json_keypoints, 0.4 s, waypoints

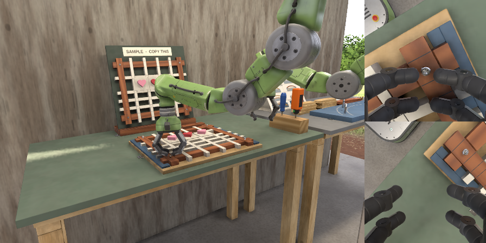R 443 -99 965, 0 1 -100, 71 71 1, 52, tips 19 -34 146, 18 34 146, -18 34 147, -18 -34 147. L 472 353 876, -10 2 -99, 50 86 -4, 14, tips 19 16 131, 18 -15 131, -18 -14 130, -18 14 130. Base. Camera -281 724 1210, 85 -48 -24, -50 -87 -3
{"right": {"points": [442.7, -99.3, 1085.0, 417.6, -124.1, 964.8, 468.5, -73.0, 965.3], "thumb": [18.6, -34.3, 146.3], "index": [18.4, 33.8, 146.5], "middle": [-18.4, 33.6, 146.5], "ring": [-18.4, -33.9, 146.7]}, "left": {"points": [484.9, 350.6, 995.8, 481.0, 367.7, 875.9, 463.7, 338.2, 877.1], "thumb": [18.6, 15.7, 130.9], "index": [18.4, -14.5, 131.0], "middle": [-18.4, -13.9, 130.4], "ring": [-18.4, 13.8, 130.3]}, "base": [0.0, 0.0, 0.000]}

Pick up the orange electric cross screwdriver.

{"right": {"points": [449.4, -115.3, 1097.4, 426.0, -141.8, 977.2, 473.1, -87.4, 977.6], "thumb": [18.6, -33.9, 146.2], "index": [18.4, 33.7, 146.6], "middle": [-18.4, 33.5, 146.6], "ring": [-18.4, -34.3, 146.7]}, "left": {"points": [484.6, 350.9, 997.8, 480.7, 368.1, 877.8, 463.4, 338.5, 879.1], "thumb": [18.6, 14.8, 130.8], "index": [18.4, -15.1, 131.0], "middle": [-18.4, -14.7, 130.5], "ring": [-18.4, 14.7, 130.4]}, "base": [-0.1, 0.1, 0.000]}
